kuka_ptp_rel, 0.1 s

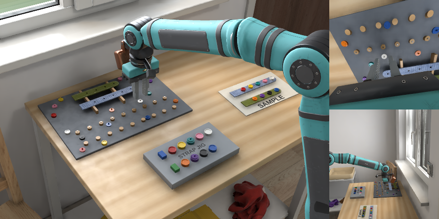R joints 7 15 95 0 69 11, 789 -83 45, 0 0 -100, 30 95 0, 25. Base. Camera 91 809 923, 43 -64 -64, -81 -59 4

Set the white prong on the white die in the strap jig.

PTP_REL {A1 0.00, A2 0.13, A3 0.33, A4 0.00, A5 -0.46, A6 0.00}
